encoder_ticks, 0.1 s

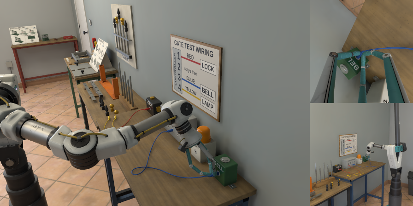R joints 77 42 -61 62 -136 80 89, 794 -424 44, 40 -34 -85, -19 88 -44, 6, tips 0 -11 198, 8 6 197, 1 7 197. Torso joints 291. Base. Camera 390 -1188 720, 23 89 -39, 96 -27 -7
2927,2531,1357,2756,502,2964,3059,6,0,-11,198,8,6,197,1,7,197,291,0,0,2048

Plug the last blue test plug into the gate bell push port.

2927,2529,1358,2751,503,2955,3054,0,0,-1,195,-1,-1,193,4,-2,194,291,0,0,2048
